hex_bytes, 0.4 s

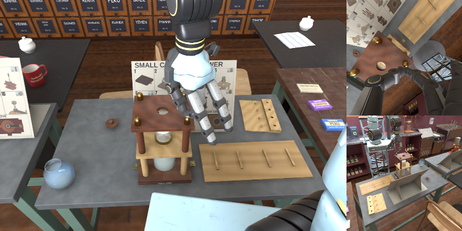R 35 419 439, 0 100 0, 66 1 -75, 0, tips 0 -11 175, 30 116 164, 0 8 178, -30 118 163. Camera 765, 0 71 70, 100 -1 0

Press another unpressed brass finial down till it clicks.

5215947A77FD805556FFF80081C7FA8007EF8078007C27E08007F2802
